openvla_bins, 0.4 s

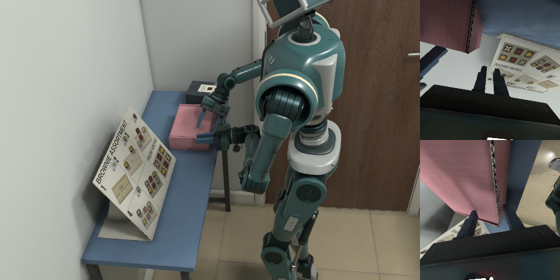R -17 -50 2006, -40 90 17, 91 36 22, 57. L -41 -5 1900, -97 8 22, -12 65 -75, 16. Base. Camera 1273, -6 -78 -62

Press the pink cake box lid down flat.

132 127 124 122 116 154 108 128 128 128 128 128 128 37 128 128 128
